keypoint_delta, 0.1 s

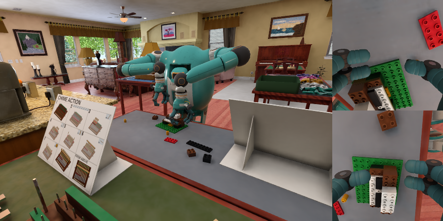R -44 324 1031, 0 100 0, 59 0 80, 41, tips 0 -30 130, 12 29 130, -12 28 130. L 69 368 820, 0 100 1, -90 1 -43, 42, tips 0 30 129, 12 -29 131, -12 -29 131. Base. Camera 436, -1 33 94, 100 4 0

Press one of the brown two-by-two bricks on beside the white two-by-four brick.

R502500499502500504497500497t500500500i500500500m500500500 L502501499495499498503500502t500500500i500500500m500500500 B487487465
